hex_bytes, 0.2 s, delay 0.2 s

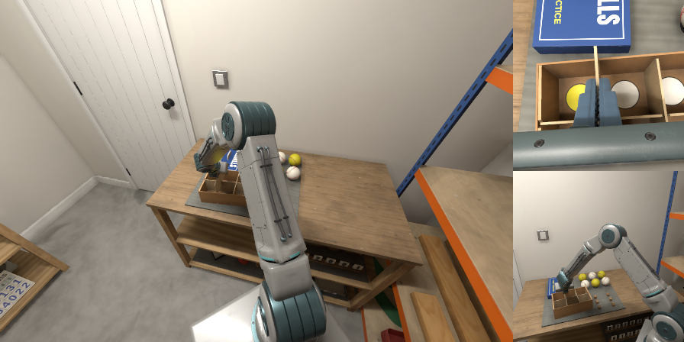R -172 626 694, 8 77 63, 99 0 -13, 2. Base. Head -28 42. Camera 757, 0 67 74, 100 0 0

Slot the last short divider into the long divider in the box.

78A800891800800800FFC800800800800800
